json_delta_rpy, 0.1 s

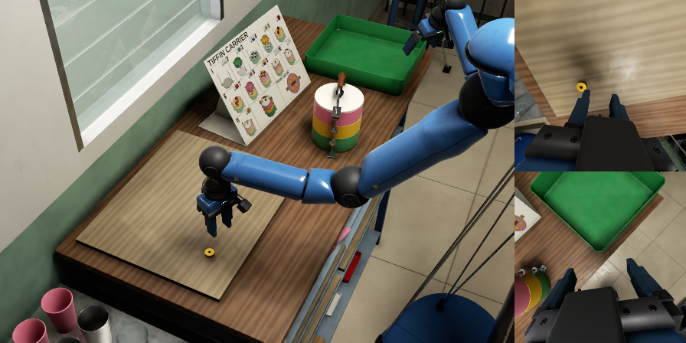R 547 -386 1077, 40 -15 -91, -34 -94 0, 94. L 546 511 940, 0 -1 -100, -10 -100 1, 38. Base. Camera -257 1217 2122, 50 -53 -68, -72 -69 0

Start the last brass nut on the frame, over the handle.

{"left": {"position": {"x": -2.0, "y": 12.1, "z": -8.5}, "rotation": {"roll": 0.0, "pitch": 0.0, "yaw": 0.8}}}
